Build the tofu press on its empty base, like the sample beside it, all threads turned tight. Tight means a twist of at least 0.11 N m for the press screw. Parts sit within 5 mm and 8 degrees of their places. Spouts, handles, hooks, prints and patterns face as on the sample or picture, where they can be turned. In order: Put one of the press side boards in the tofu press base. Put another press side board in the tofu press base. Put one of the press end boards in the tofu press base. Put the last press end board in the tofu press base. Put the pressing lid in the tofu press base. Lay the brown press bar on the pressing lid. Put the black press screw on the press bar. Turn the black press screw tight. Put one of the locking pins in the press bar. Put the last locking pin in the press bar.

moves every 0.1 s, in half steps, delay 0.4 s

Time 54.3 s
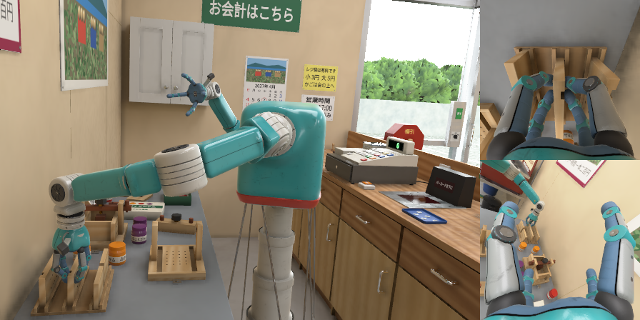C510 R453512634464507407408513537126t500427623i572500623m500572623r428500623e512560714 L407617473500600500445500417016t500513623i516500623m500484623r486500622e473543450

L509408513500516500500
L512434520500524500500
L515462523501528498500
L518476527501534498500
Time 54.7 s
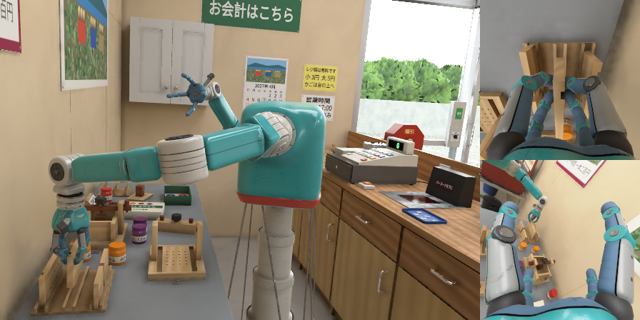C510 R453512634464507407408513537126t500427623i572500623m500572623r428500623e512560714 L407603473500600500445500417016t500513623i516500623m500484623r486500622e474536449

L519478530500536500500
L519478530502536501500
L518480527502532501500
L515484523500526500500
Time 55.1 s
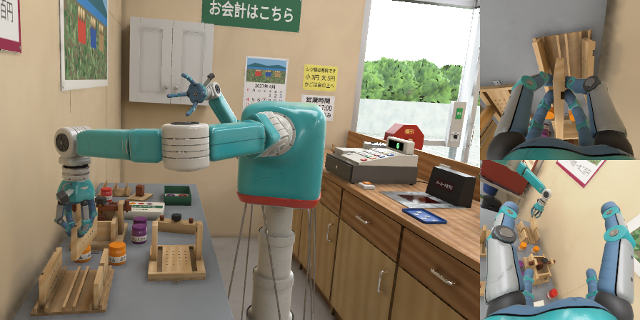C510 R453512635464507407408513537126t500427623i572500623m500572623r428500623e512560714 L410589477500600500432500426016t500513623i516500623m500484623r486500622e476530447

L511488519500520500500
L506492510501512498500
hold
hold
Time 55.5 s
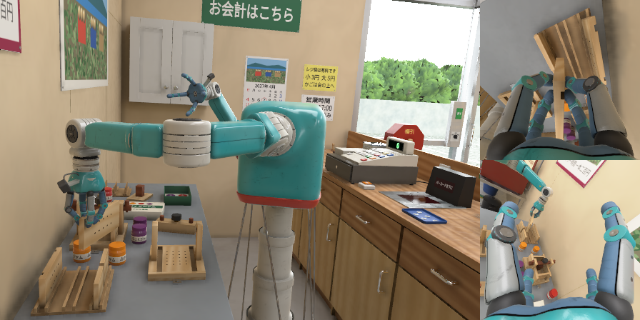C510 R453512635464507407408513537126t500427623i572500623m500572623r428500623e512560714 L413585483500600500415500447016t500513623i516500623m500484623r486500622e476528447

L504494506502506501500
L509488513502516501500
L514484521500524500500
L516482526500530500500
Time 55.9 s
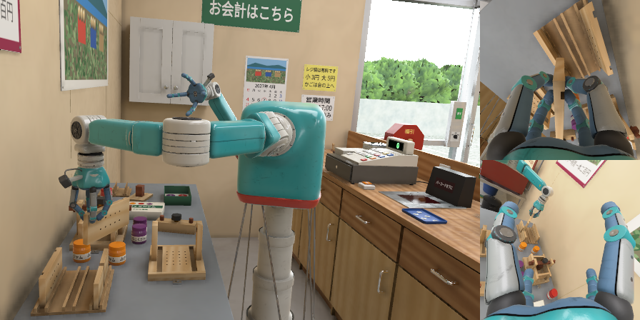C510 R453512635464507407408513537126t500427623i572500623m500572623r428500623e512560714 L415584486500600500410500455016t500513623i516500623m500484623r486500622e476528447

L517486529500532500500
L518490527500532500500t500478486m501533476
L518494527500534500500m501533476
L519496530500536500500m501533476
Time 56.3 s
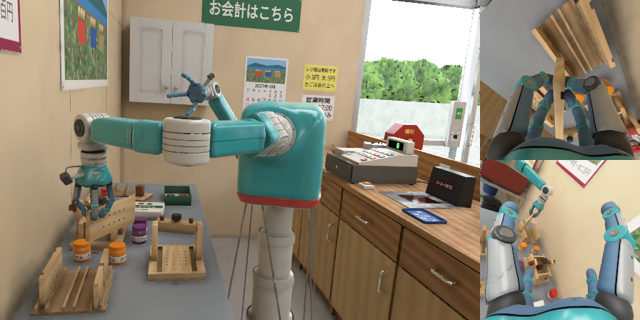C510 R453512634464507407408513537126t500427623i572500623m500572623r428500623e512560714 L416582488500600500406500465016t500513623i516500623m500484623r486500622e476527447

L520496532500538500500m501533475
L520496532503538499500e491498504
L519498530503536499500e491498504
L519498530500536500500
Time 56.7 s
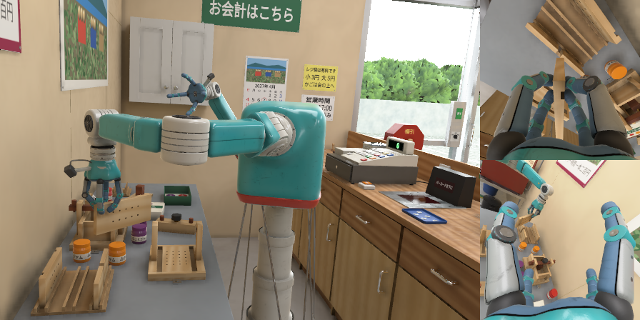C510 R453512634464507407408513537126t500427623i572500623m500572623r428500623e512560714 L420580494500600500401500489016t500513623i516500623m500484623r486500622e475527448

L520498532500538500500
L520496532500538500500i467500475m501533475
L520496530500536500500m501533475
L519498530500536500500m501533475
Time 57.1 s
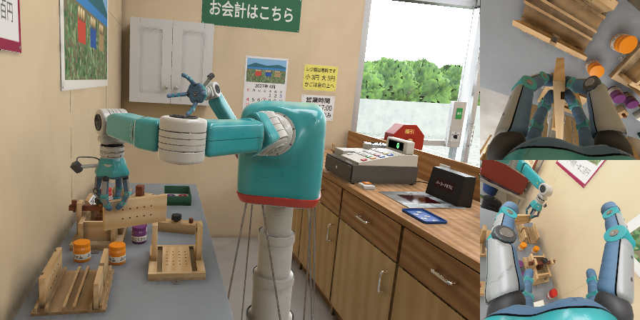C510 R453512635463507407408513537126t500427623i572500623m500572623r428500623e512560714 L423580501500600500402500517016t500513623i516500623m500484623r486500622e474527449

L518498531501536498500m501533475
L520496532501536498500m501533475
L520496530500538500500m501533475
L520498530500538500500m502533475
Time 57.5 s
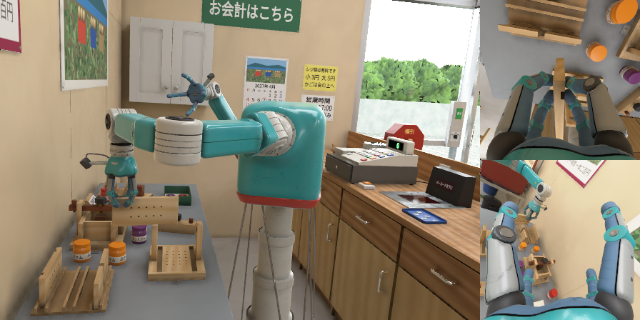C510 R453512635464507407408513537126t500427623i572500623m500572623r428500623e512560714 L427580508500600500410500544016t500513623i516500623m500484623r486500622e471528451

L520498530500536500500m502533475
L518498531500536500500m502533475r530499478
L518496531501538498500i467499475m502533475r530499478
L520496530501536498500i467499475m502533475r530499478
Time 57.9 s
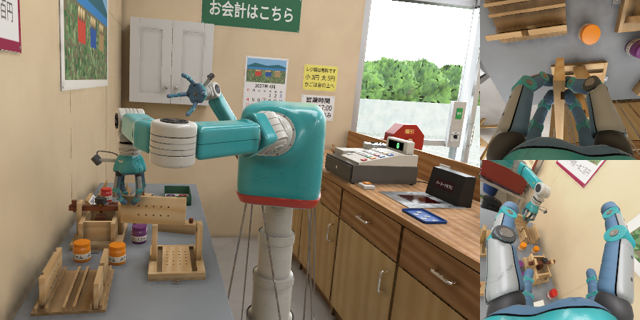C510 R453512635464507407408513537126t500427623i572500623m500572623r428500623e512560714 L431580515500600500426500567016t500513623i516500623m500484623r486500622e468530453

L520496530502536501500i467499475m502533475r530499478
L520498532502538501500i467499475m502533475r530499478
L518498531500538500500i467499475m502533475r530499478
L520498532500538500500i467499475m502533475r530499478
